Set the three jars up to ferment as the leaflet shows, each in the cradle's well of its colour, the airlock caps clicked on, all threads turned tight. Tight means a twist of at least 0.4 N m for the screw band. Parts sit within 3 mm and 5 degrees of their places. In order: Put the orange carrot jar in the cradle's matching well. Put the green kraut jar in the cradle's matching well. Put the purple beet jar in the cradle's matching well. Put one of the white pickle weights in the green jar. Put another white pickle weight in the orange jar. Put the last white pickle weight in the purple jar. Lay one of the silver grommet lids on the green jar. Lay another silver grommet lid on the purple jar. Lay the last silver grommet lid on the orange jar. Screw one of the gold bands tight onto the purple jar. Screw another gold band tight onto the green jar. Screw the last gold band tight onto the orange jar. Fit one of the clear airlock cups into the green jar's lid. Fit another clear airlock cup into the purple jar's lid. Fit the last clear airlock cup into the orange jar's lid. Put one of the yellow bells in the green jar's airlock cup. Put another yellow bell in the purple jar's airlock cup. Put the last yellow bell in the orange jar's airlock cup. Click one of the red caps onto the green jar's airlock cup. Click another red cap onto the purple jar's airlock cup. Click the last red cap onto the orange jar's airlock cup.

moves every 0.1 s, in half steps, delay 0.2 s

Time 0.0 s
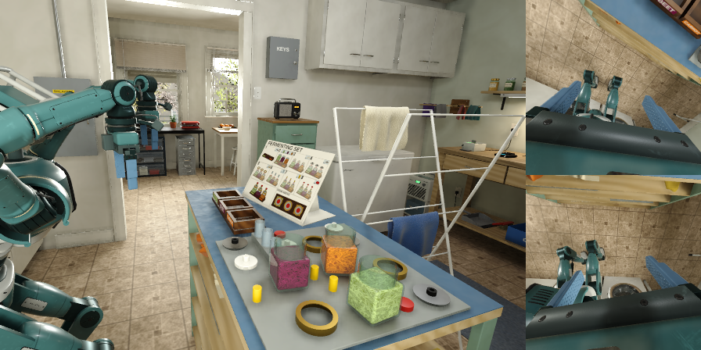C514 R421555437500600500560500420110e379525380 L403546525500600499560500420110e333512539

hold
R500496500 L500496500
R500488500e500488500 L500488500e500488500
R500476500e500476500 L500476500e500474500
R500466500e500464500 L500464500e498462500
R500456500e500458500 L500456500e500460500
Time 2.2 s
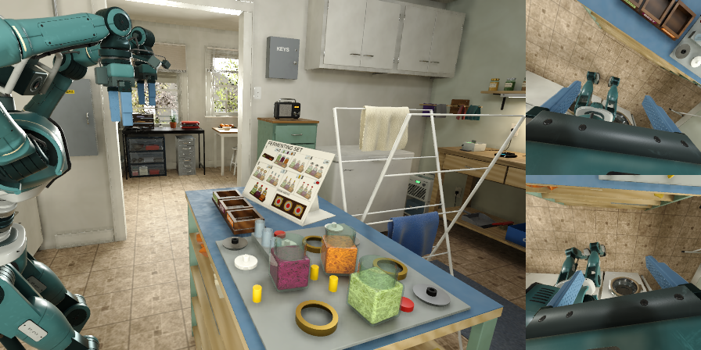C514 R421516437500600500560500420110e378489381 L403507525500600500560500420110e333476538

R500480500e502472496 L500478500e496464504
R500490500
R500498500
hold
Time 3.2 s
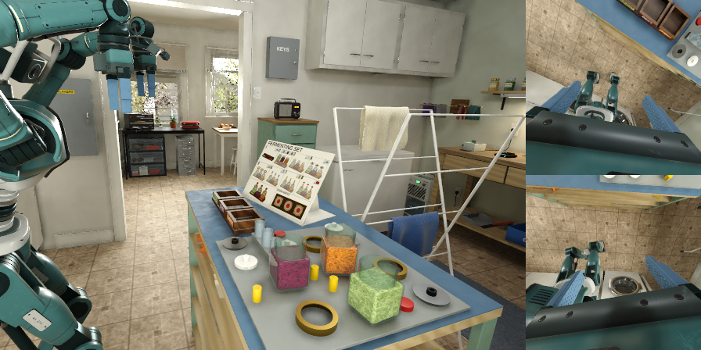C514 R421511436500600500560500420110e378481380 L403501525500600500560500420110e333467539

R507540463502534504500e503542468
R507552461502540504500e505552463
R505562463502546504500e507562463
R503572470501548506500e511570465
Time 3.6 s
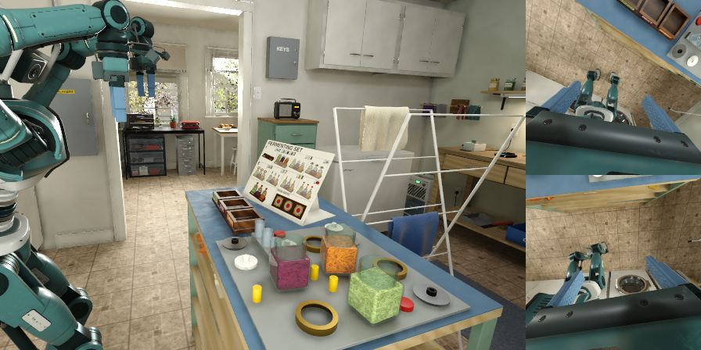C514 R422516431499600501546502411110e378487375 L403501525500600499560500420110e333467539

R502580482501548506500e519576470
R501582494499544506500e526576478
R501580506498542504500e533574487
R498574518496538502500e537572493
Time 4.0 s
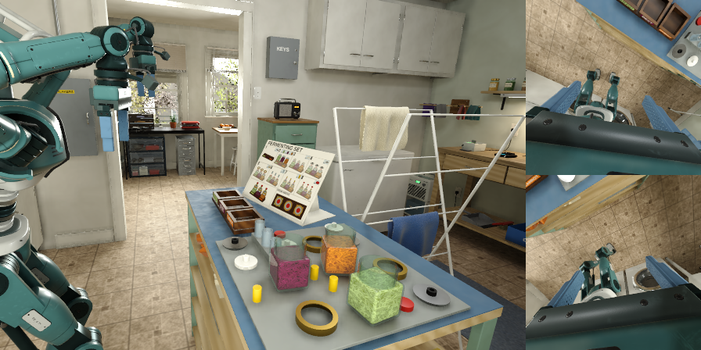C514 R422531425496600504513504401110e381501367 L403501525500600499560500420110e333467539

R497564528496532500500e540562500
R495556533496528498500e541552508
R495546533496524496500e537542511
R495534531496518496500e535536511
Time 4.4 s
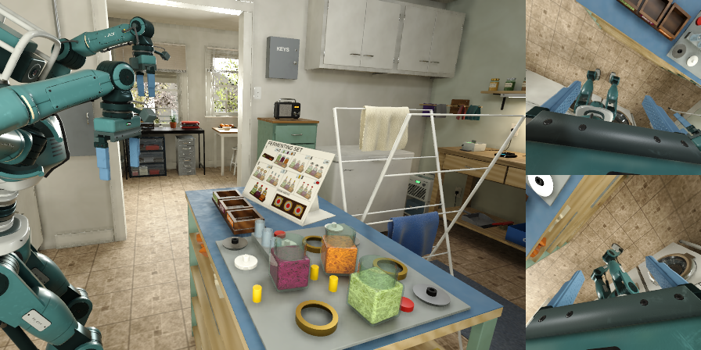C514 R422547429495600503485502401110e388516366 L403501525500600500560500420110e333467539

R496524524498514496500e529526513
R498516518498510496500e521516510
R499510510
hold
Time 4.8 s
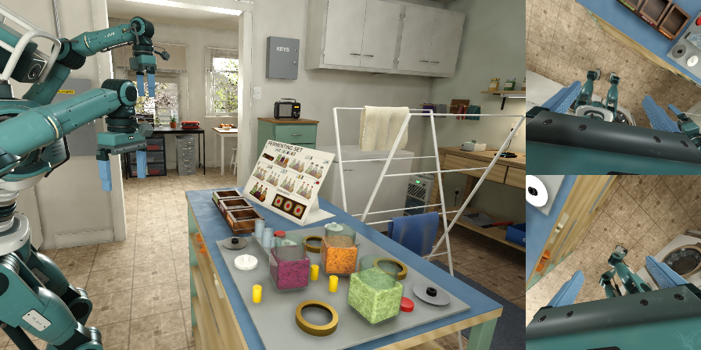C514 R421554435499600501471500404110e396524368 L403501525500600500560500420110e333467539

R500500500500500500500
hold
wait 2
B500498500
B501495501
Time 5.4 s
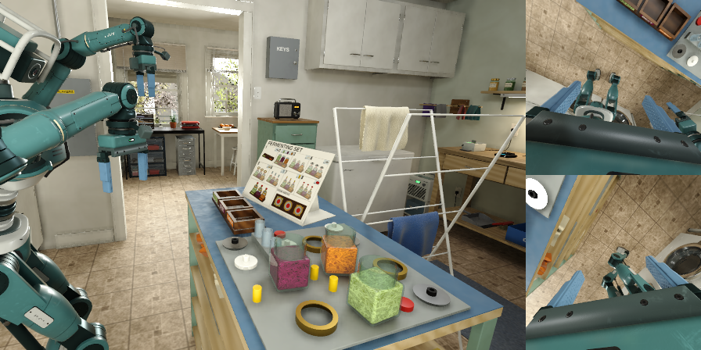C514 R421556437500600500469500405110e397525369 L403501525500600500560500420110e333467539

B502492502
B503489503
B504485503
R500500500 B505482504
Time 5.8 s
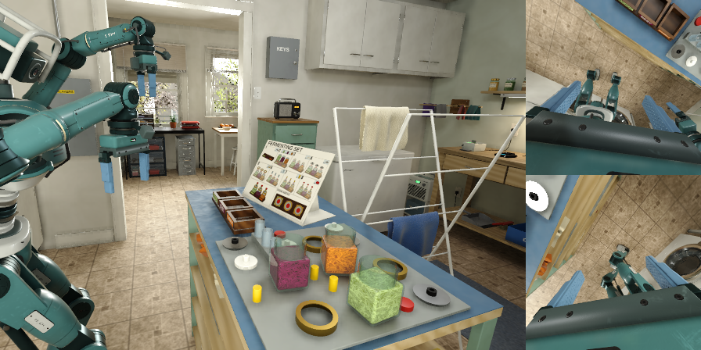C514 R423556435500600500470500405110e400525367 L405501523500600499560500420110e335467537

B506479505
B507476506
B507473506
B508471506
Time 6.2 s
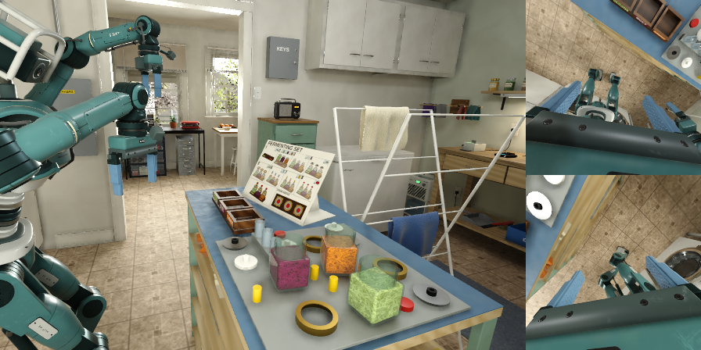C514 R431556431500600500471500404110e409525363 L412501519500600499561500421110e341467532

B508469507
B509467508
B509465508
B510463508
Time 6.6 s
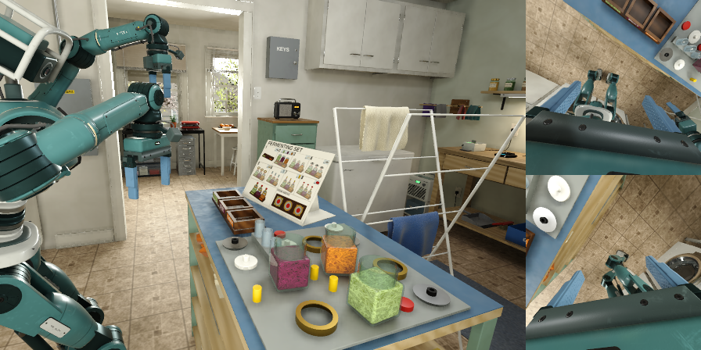C514 R443556425500600500473500404110e422525357 L422501513500600499563500422110e350467524

B510462508
B511461509
B511461509
B511460509
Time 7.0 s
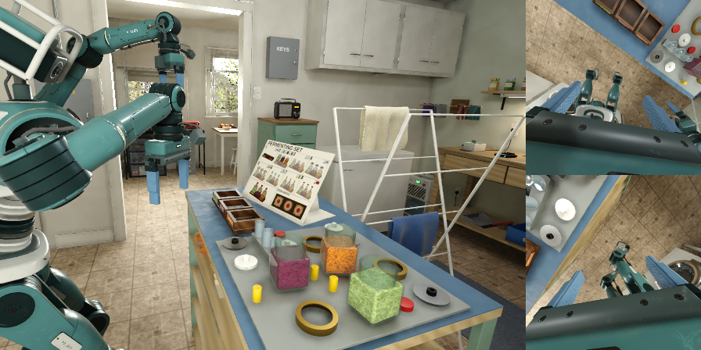C514 R455556419500600500475500403110e433525351 L432501506500600500564500424110e359467517

B510460509
B510460509
L500500500 B511461509
B511462509
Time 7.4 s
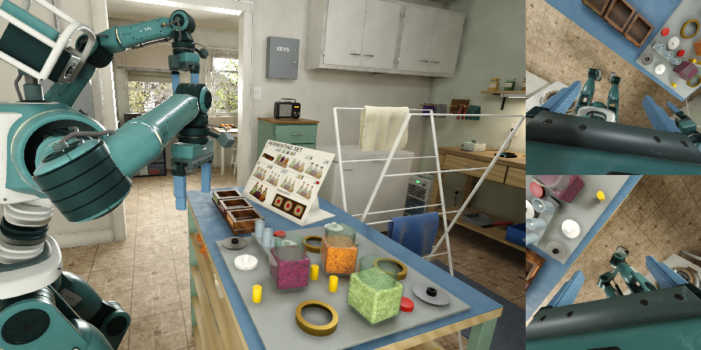C514 R470556412500600500478500403110e451525343 L445501498500600500566500425110e372467507

B510463509
B509464508
B509465508
B509467507
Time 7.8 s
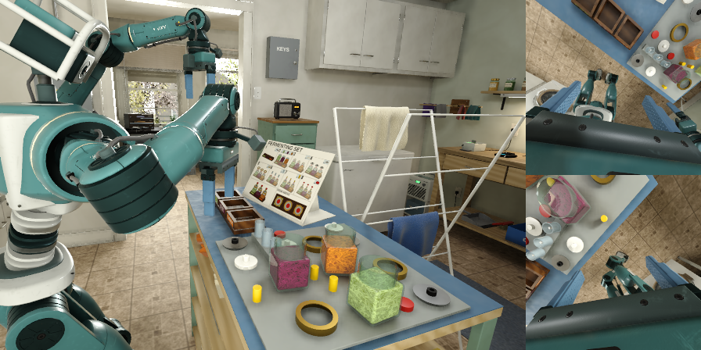C514 R487556405500600500480500402110e471525335 L459501491500600499569500427110e387467496

B509470507
B508472506
B507474506
B506477505
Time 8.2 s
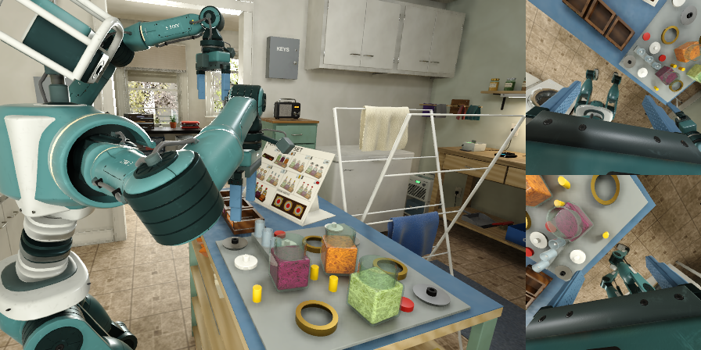C514 R498556401500600500482500402110e482525331 L469501486500600500570500429110e395467491

B505480505
B504483504
B503487503
B503490502
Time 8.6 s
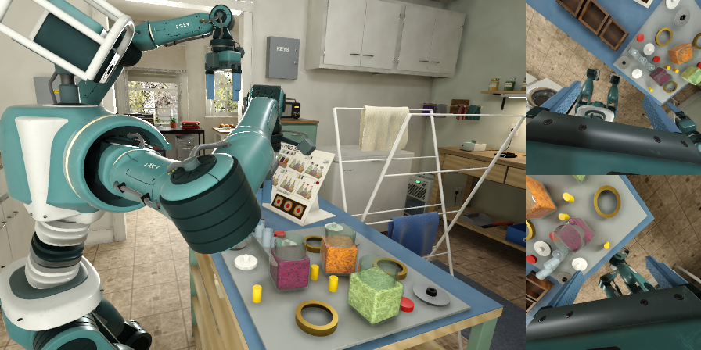C514 R507556397500600500484500401110e494525327 L477501482500600499571500430110e405467485

B502493502
hold
hold
hold
